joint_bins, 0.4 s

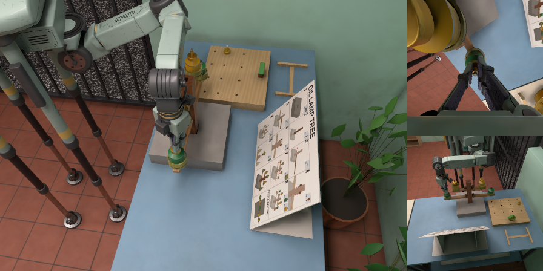R joints 2 112 81 97 66 95 -143, 509 -404 238, -1 0 -100, 65 -76 0, 9. Torso joints 619. Base. Camera 518 -952 1033, 8 57 -82, 98 -18 -4

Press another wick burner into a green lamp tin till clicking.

128 130 126 126 126 130 129 0 128 128 128 128
